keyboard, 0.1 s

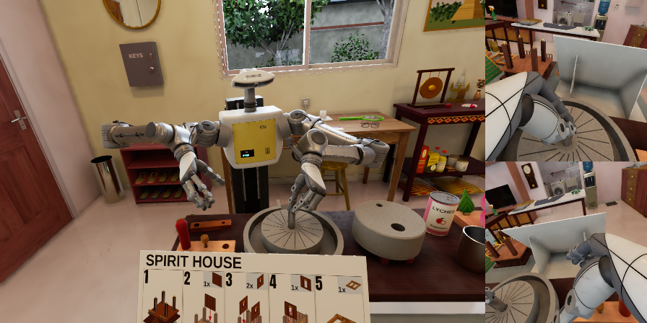R -104 351 597, 72 67 -17, -24 0 -97, 104, tips 9 -10 133, 25 112 135, 7 113 135, -11 113 131. L 122 416 568, -59 77 -25, -38 1 93, 0, tips 17 -41 134, 18 -56 135, 7 -47 80, -11 -43 71. Base. Camera 570, -3 41 91, 100 7 0

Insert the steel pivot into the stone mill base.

L> a1 f4 thumb 1 -7 -3 index 1 6 -3 middle 0 0 -1 ring 0 0 -1
